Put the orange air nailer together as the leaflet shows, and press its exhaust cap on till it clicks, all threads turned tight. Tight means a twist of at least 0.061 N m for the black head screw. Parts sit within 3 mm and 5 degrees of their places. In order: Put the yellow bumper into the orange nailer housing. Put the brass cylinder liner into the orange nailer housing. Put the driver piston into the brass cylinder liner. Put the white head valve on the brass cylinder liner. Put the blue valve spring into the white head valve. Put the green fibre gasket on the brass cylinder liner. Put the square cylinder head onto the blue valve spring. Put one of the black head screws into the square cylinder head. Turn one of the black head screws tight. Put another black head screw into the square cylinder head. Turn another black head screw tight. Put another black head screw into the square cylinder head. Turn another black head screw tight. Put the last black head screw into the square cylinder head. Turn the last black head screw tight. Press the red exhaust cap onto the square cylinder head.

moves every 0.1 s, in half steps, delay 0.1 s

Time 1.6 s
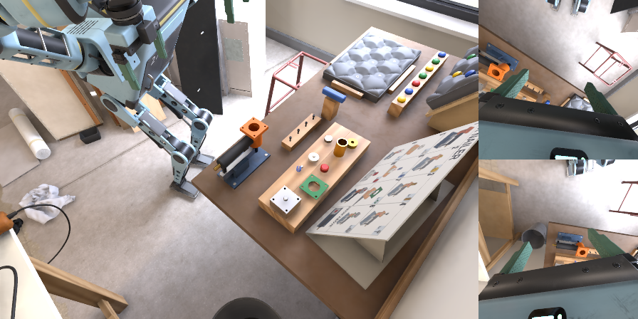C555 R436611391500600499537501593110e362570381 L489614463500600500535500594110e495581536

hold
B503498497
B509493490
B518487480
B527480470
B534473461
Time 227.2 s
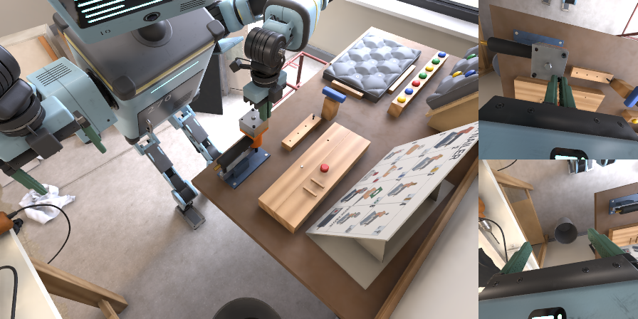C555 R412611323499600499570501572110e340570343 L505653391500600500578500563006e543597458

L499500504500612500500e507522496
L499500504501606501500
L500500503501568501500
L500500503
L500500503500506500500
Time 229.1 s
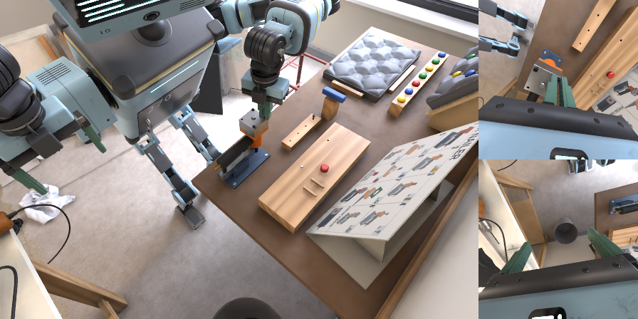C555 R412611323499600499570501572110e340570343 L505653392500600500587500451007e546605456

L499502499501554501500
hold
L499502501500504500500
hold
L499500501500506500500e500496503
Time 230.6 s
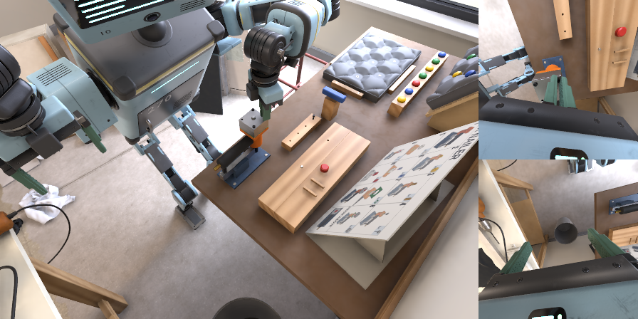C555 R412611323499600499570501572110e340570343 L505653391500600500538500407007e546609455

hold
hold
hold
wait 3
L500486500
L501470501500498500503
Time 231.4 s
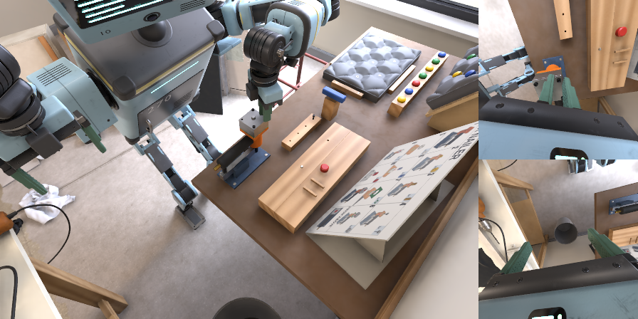C555 R412611323499600499570501572110e340570343 L505652392500600500538500407018e546609455

L507464504500490500500
L515470510500482500500
L525488517500472500500
L531506523501466501500
L529516522501464501500
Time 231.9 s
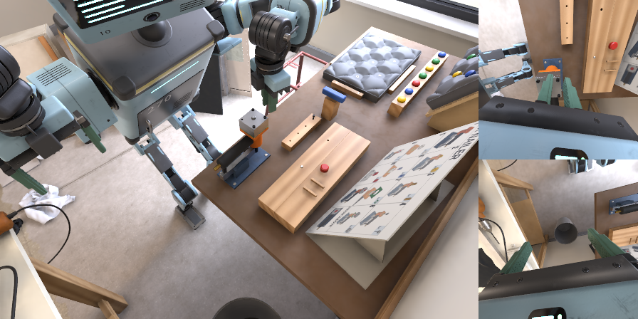C555 R412611323499600499570501572110e340570343 L509646394500600500552500415021e546606459

L525518517500464500500
L522518517500464500500e505504528
L522520517500464500500e505502531
L524520519500464500500
L527522519501464499500
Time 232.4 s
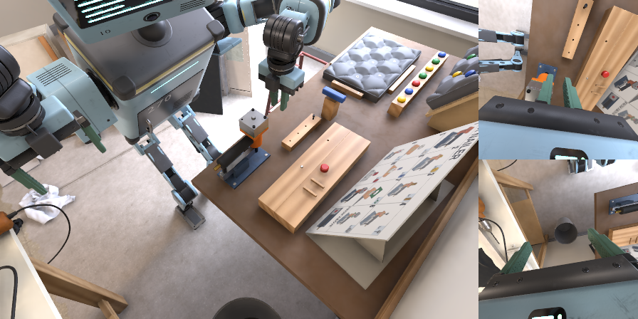C555 R412611323499600499570501572110e340570343 L516651399500600500578500437021e549608467

L527524519501464499500
L527524519500464500500
L525524520500464500500
L525524520500464500500
L527524519500464500500
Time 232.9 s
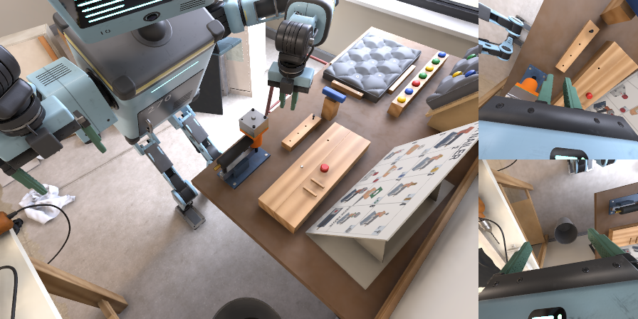C555 R412611323499600499570501572110e340570343 L523658405500600500595500467021e550611475

L528524520500464500500e499506528
L528524520500464500500
L527522519500464500500
L525524520500464500500
L527524519501464499500
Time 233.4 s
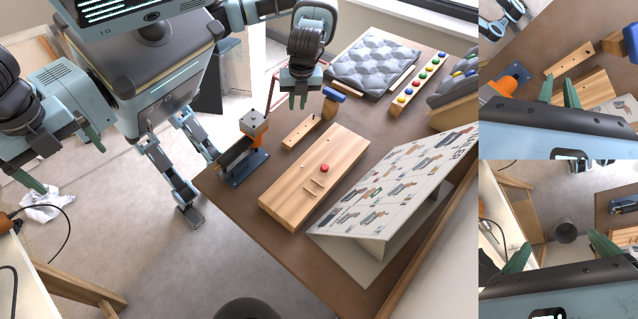C555 R412611323499600499570501572110e340570343 L530664410500600500600500501021e550614483

L528524520501464499500
L527522519500464500500
L527522519500464500500
L527524519500464500500
L526524522500464500500
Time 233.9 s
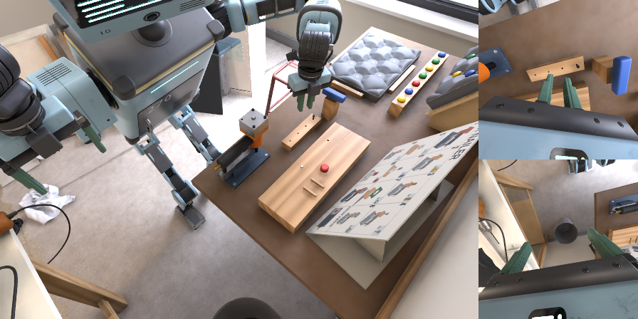C555 R412611323499600499570501572110e340570343 L538671415500600500594500535021e550618490

L526524522500464500500e495508527
L527524519500464500500e495504524
L527524519500464500500
L522524517500466500500
L518524513500470500500
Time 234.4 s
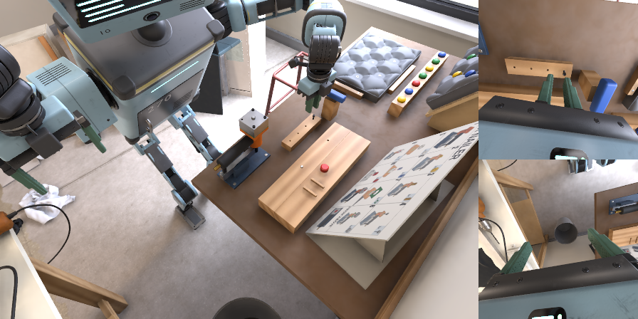C555 R412611323499600499570501572110e340570343 L545677421500600500576500564021e549621497

L514526509500482500500
L508528506
L503518503
hold
L500500500
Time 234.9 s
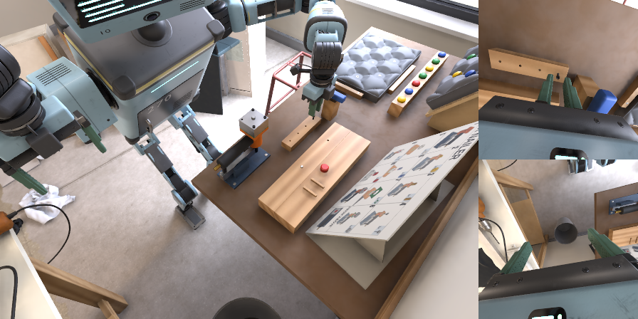C555 R412611323499600499570501572110e340570343 L547683423500600500569500573021e549624499

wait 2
L501510499
L501518499
L500522497
L499520499
L500512500
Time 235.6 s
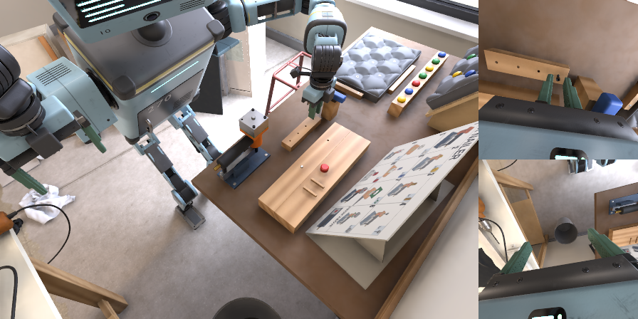C555 R412611323499600499570501572110e340570343 L547686422500600500569500572021e549625499

hold
hold
hold
L500500500500500500479
hold
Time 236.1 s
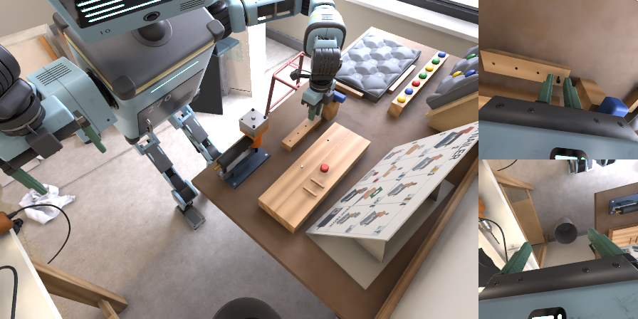C555 R412611323499600499570501572110e340570343 L547688422500600500569500572019e549625499

hold
hold
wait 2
L500482500
L500462500
L500452500e500476500
